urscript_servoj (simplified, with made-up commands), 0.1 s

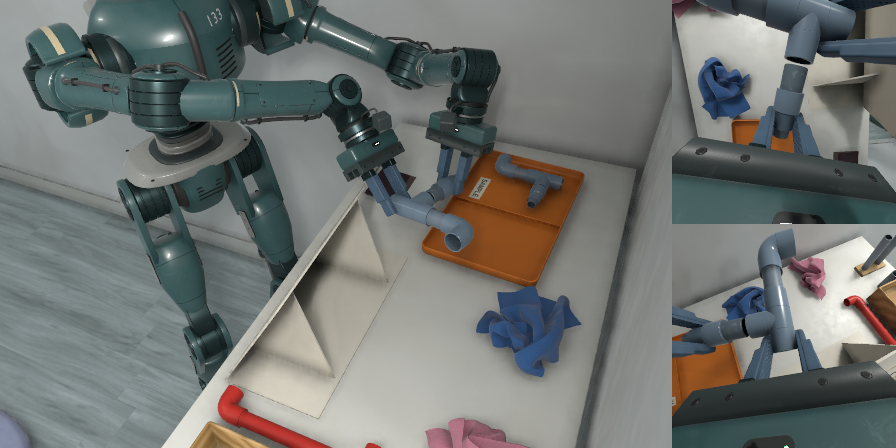R joints 101 -12 -109 75 -120 72 -96, 545 141 1040, 70 2 -72, 18 -97 14, 32. L joints 58 37 -34 81 71 -103 -53, 556 256 1030, 11 -31 -94, -98 -18 -6, 24. Torso joints 446. Base. Camera 1169 -391 1726, -63 41 -66, 59 80 -7
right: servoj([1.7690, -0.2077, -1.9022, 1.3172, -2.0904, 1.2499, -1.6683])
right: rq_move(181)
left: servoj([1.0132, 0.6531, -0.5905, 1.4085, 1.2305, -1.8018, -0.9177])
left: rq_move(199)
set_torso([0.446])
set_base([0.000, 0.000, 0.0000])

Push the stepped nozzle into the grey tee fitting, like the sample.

right: servoj([1.7676, -0.2168, -1.9019, 1.3086, -2.0914, 1.2512, -1.6670])
right: rq_move(254)
left: servoj([1.0158, 0.6465, -0.5932, 1.4097, 1.2280, -1.8022, -0.9103])
left: rq_move(254)
set_base([0.000, 0.000, 0.0003])
